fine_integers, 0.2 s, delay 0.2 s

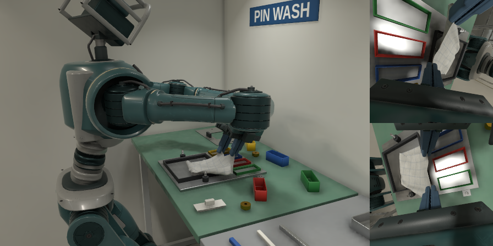R 429 -109 93, -21 37 -90, 97 -3 -24, 2. L 432 -3 63, -55 -15 -82, -83 1 55, 2. Base. Camera -64 -991 484, 33 91 -27, 94 -35 -4
42940,-10905,9338,-19911,-18360,-1365,159,43233,-325,6263,18594,-17998,-4104,171,0,0,0

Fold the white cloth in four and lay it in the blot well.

45251,-12062,13066,-24305,-13919,-129,0,42778,1039,11121,20417,-17854,-2710,19,-10,3,4
